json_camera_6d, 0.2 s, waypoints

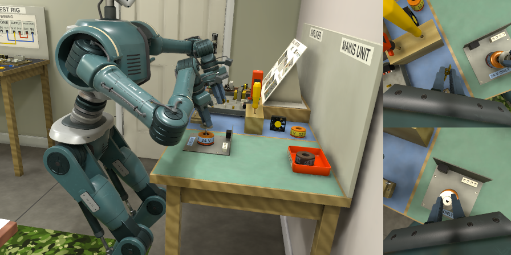R 53 -21 1176, 31 82 48, 43 33 -84, 21. L 117 -108 1311, 33 92 20, -72 38 -58, 14. Base. Camera 1267, 5 -94 -34
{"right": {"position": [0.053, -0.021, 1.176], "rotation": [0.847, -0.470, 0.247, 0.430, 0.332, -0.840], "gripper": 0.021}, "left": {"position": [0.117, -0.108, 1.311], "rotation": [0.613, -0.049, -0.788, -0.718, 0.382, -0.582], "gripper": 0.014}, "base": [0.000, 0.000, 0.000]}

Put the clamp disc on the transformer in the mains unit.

{"right": {"position": [0.054, -0.016, 1.178], "rotation": [0.846, -0.472, 0.248, 0.431, 0.332, -0.839], "gripper": 0.016}, "left": {"position": [0.117, -0.108, 1.310], "rotation": [0.613, -0.049, -0.788, -0.718, 0.382, -0.582], "gripper": 0.009}, "base": [0.000, 0.000, 0.000]}
